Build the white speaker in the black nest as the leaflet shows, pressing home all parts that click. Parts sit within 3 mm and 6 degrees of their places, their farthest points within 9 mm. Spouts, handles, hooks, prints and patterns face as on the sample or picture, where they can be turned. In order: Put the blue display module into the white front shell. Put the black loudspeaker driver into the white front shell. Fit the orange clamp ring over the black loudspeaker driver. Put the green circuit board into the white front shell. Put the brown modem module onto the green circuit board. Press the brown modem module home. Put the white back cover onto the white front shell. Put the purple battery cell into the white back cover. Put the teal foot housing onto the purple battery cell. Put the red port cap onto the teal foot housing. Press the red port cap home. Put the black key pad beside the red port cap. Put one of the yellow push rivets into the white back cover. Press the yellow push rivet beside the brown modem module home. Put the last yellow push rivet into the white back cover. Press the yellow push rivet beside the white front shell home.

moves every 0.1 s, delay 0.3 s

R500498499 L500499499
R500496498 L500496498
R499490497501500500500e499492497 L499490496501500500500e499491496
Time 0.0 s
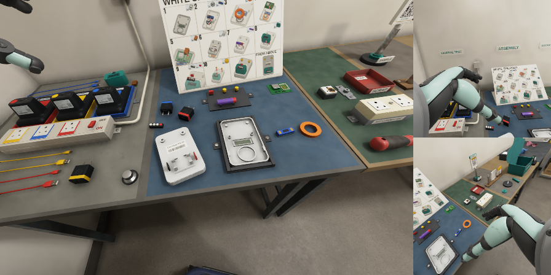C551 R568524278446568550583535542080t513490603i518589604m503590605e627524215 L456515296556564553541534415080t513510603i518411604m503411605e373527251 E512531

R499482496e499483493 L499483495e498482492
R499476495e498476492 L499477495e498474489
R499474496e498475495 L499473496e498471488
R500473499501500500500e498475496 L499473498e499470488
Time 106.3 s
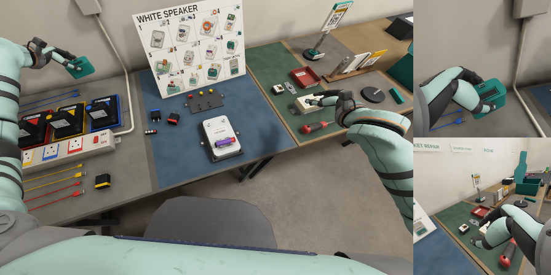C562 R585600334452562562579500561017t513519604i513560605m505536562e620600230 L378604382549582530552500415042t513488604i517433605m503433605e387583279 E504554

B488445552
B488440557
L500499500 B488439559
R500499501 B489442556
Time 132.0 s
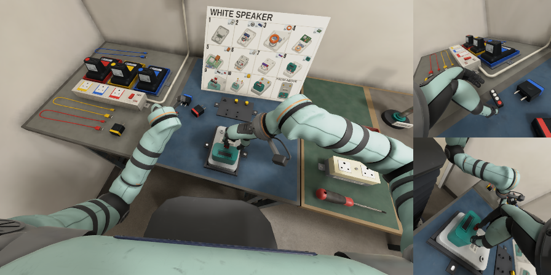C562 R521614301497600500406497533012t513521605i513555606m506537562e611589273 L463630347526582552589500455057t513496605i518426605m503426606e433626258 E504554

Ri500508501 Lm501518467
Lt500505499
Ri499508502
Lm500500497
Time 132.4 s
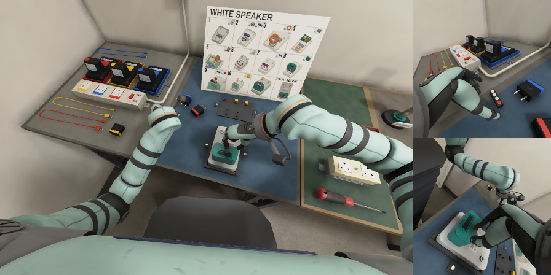C562 R521614301497600500406497533013t513521605i513556605m506537562e611589272 L463630347526582552589500455058t513506604i515414605m504457583e433626258 E504554

hold
Ri499509502
R500507500 Lt500490501i500506501
R500501500e497501503 Lt500485501i500511501
R501495501499501498500 Lt500490501i500509501
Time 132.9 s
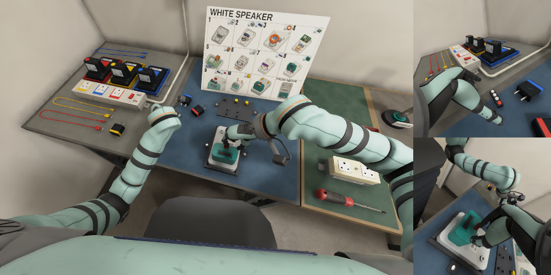C562 R521614301497600500406498533013t513521605i513556605m506537562e611589272 L463630347526582552589500455060t513510603i513413604m505463563e433626258 E504554

R501490504498502499500 Lt500490501i500509501m500500499
R506491513495506501500i500499500 Lt500498500i500497499
R513499527490512504500i501494499 Li500500499
R519506538486517507500i501493499 Li500498499
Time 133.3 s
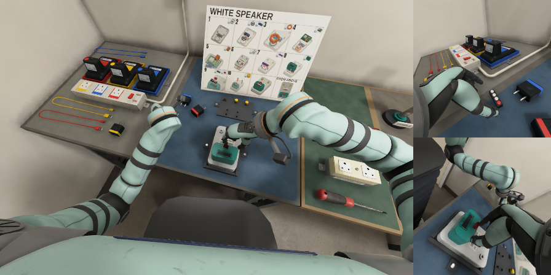C562 R521612300499600499406499534017t513521605i512564606m506537562e611588272 L463629346526582552589500455042t513498605i513424606m505463563e433625257 E504554

R523510544485520508500e502505493 Li500502500m500500501
R524512547485521510500e499509494 Lt500485499i500513500m500500499
R524512547486522512500e497509496 Lt500499500i500501500m500500501
R524512546487522513500e495510498 Lt500490500i500509500m500500499
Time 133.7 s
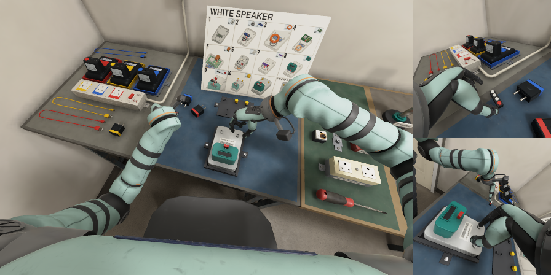C562 R528613313489598483415500552014t513521605i513559606m506537562e613585272 L463629346526582552589500455040t513496605i513424606m505463562e433626257 E504554

R524512545488521513500 Lt500507500i500495499m500500501
R524513545490521514500 L500499499
R524513545491522515500
R523513543492522516500
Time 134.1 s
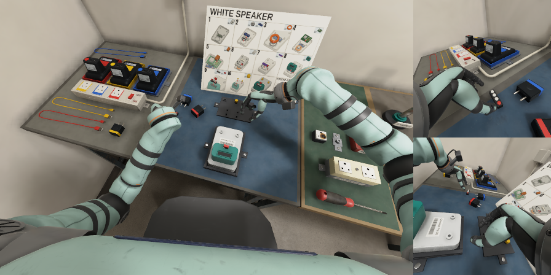C562 R538619333464588469436500577014t513521605i513558606m506537562e612589271 L463629346526582552589500455028t513488605i513432606m505463562e433625257 E504554

R522513540494520515500
R518513532496517512500
R511513521498512509500
R505510511499507505500
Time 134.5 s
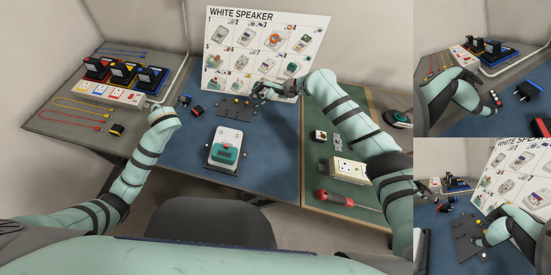C562 R548624353435572474463500593014t513521605i513558606m506537562e606593273 L463629346526582552589500455038t513495605i513426605m505463563e433626257 E504554

hold
R499499500
hold
hold
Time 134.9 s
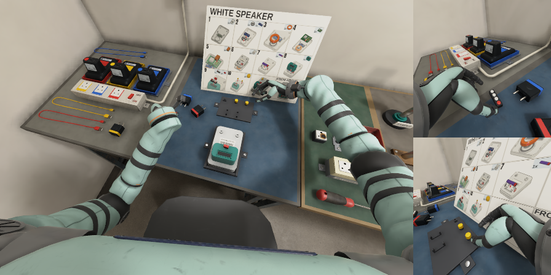C562 R552629362424562482477500597014t513521605i513558606m506537562e601597275 L463629346526582552589500455038t513495605i513426605m505463563e433626257 E504554

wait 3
L499499499
hold
hold
L501507505
L503515510499500501500
L504516510
